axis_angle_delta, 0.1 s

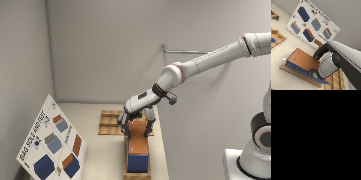R 563 8 139, 0 0 -100, 99 16 0, 51, tips 20 29 177, 33 99 178, 9 103 178, -15 61 80, -31 59 72. Base. Camera 431 1058 862, 12 -89 -45, -99 -16 4

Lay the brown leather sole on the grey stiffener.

position: 0.0 0.0 0.0; gripper: 3.6; thumb: 0.2 1.1 -0.2; index: 0.0 -0.1 0.0; middle: 0.0 -0.6 -0.1; ring: 0.0 -0.1 0.2; little: 0.1 -0.1 0.2
base: 0.0 0.0 0.0
